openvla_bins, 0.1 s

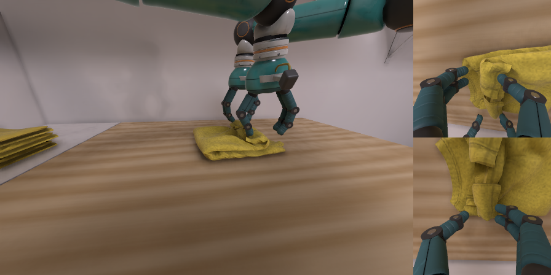R 112 -71 464, 0 94 33, -98 7 -19, 46, tips 0 -32 146, 12 31 147, -12 31 147. L 141 -22 332, 14 87 47, -99 12 7, 51, tips 0 36 145, 12 -32 147, -12 -32 147. Base. Head -18 20. Camera 154, 0 -94 -34

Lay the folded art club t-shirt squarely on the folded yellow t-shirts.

128 122 125 128 128 128 101 128 128 128 128 128 128 128 128 128 128 121 126 128 128 128 101 128 128 128 128 128 128 128 128 128 128 128 128 128 128
